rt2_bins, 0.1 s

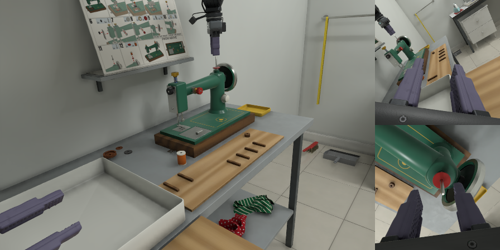R 545 -510 319, 0 0 -100, 72 -70 0, 44. L 154 328 225, 1 -100 0, -72 -1 -69, 38. Base. Camera -169 405 449, 66 -66 -36, -73 -68 -7

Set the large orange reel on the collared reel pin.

0 122 145 130 128 128 132 136 128 128 128 128 128 128 152 128 128 128
